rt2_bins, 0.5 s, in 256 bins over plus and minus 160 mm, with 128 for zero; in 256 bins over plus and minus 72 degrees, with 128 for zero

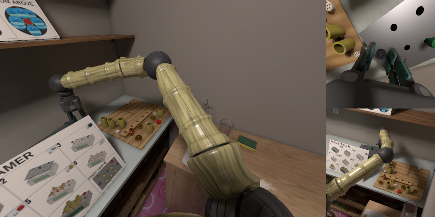R 847 16 117, -1 1 -100, 22 97 0, 36. Base. Camera 121 -54 570, 66 -50 -56, -60 -80 0

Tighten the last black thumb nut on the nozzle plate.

0 128 128 129 128 127 195 172 128 128 128
